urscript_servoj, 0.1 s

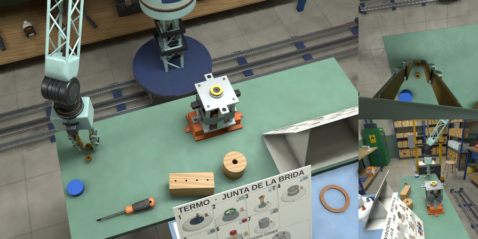R joints 36 60 82 0 37 -21, 766 -531 38, 0 0 -100, 26 97 0, 41. Torso joints 235. Base. Camera 1534 -377 1286, -52 14 -85, 30 95 -3
servoj([0.6240, 1.0552, 1.4396, -0.0025, 0.6448, -0.3630])
rq_move(195)
set_torso([0.235])
set_base([0.000, 0.000, 0.0000])

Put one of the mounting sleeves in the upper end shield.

rq_move(230)
set_base([0.000, 0.000, -0.0003])
